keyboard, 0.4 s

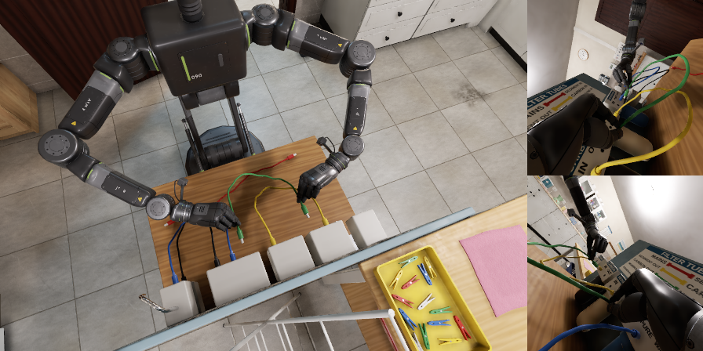R -69 844 186, 66 69 -30, 75 -66 11, 0, tips 15 39 125, 16 55 127, 7 45 63, -10 43 56, -22 42 51. L 141 843 265, -31 72 -63, 78 57 27, 0, tips 14 -38 125, 16 -54 126, 6 -45 62, -10 -43 56, -22 -42 51. Base. Camera 1048, 2 93 38, 100 -2 0

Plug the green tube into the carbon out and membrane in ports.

R> d13 f1 s29 q1 L> d8 f1 s31 k1 e2 thumb -4 18 14 index -5 -19 17 middle 0 0 -1 ring 0 -1 -1 little 0 -1 -1
